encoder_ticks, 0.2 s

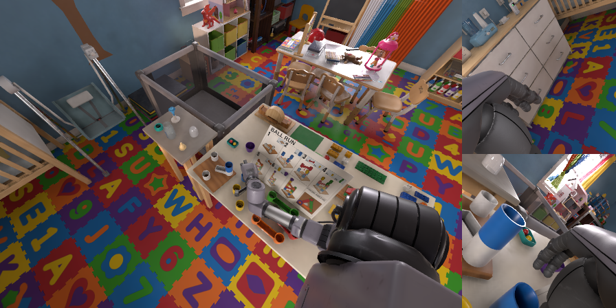R joints -18 11 87 -52 -45 79, 370 -446 78, 14 -32 -94, 69 -64 32, 61, tips 15 9 124, 24 85 126, 5 84 125, -11 40 66, -27 38 59. L joints -31 7 123 -24 -63 56, 301 363 162, 8 0 -100, -71 -70 -6, 96, tips 15 12 123, 26 -105 124, 5 -106 125, -16 -106 122, -40 -102 103. Torso joints 645. Base. Head -56 58. Camera 199 -57 924, 30 -44 -84, -83 -56 0
1839,2176,3036,1460,1533,2942,61,15,9,124,24,85,126,5,84,125,-11,40,66,-27,38,59,1691,2126,3448,1771,1327,2686,96,15,12,123,26,-105,124,5,-106,125,-16,-106,122,-40,-102,103,645,0,0,2048,1414,2702

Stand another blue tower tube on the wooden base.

1854,2171,2973,1414,1565,2999,53,15,14,124,24,82,126,5,79,125,-12,40,66,-27,37,60,1691,2126,3448,1771,1327,2686,96,15,12,123,26,-105,124,5,-106,125,-16,-106,122,-40,-102,103,645,0,0,2048,1415,2703
